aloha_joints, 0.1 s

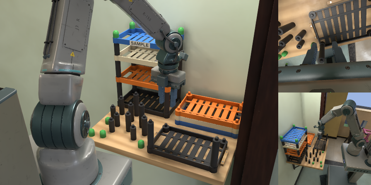R joints -15 31 -42 118 29 44 -28, 447 -140 940, -1 0 -100, -28 -96 0, 35. Torso joints 523. Base. Camera -438 -396 1473, 81 33 -47, 37 -93 -3
[-0.267, 0.538, -0.732, 2.056, 0.502, 0.763, -0.497, 0.32, 0.523, 0.000, 0.000, 0.000]

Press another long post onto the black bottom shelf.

[-0.354, 0.576, -0.703, 2.021, 0.529, 0.763, -0.394, 0.32, 0.523, 0.000, 0.000, 0.000]
